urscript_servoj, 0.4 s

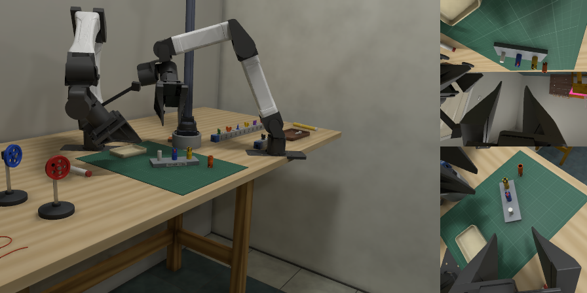R joints 6 -5 131 61 53 77, 243 -145 892, -15 59 -79, 96 27 2, 68. L joints 92 25 83 85 141 108, 151 -51 915, 79 11 -61, -15 99 -2, 45. Camera 1384 -18 1186, -96 9 -27, 8 100 5
servoj([0.0961, -0.0954, 2.2893, 1.0680, 0.9240, 1.3449]) # right
rq_move(24) # right
servoj([1.6143, 0.4317, 1.4541, 1.4822, 2.4662, 1.8781]) # left
rq_move(103) # left

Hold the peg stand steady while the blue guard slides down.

servoj([0.0911, -0.1042, 2.2842, 1.0902, 0.9251, 1.3395]) # right
servoj([1.6173, 0.4355, 1.4449, 1.5107, 2.4627, 1.8869]) # left
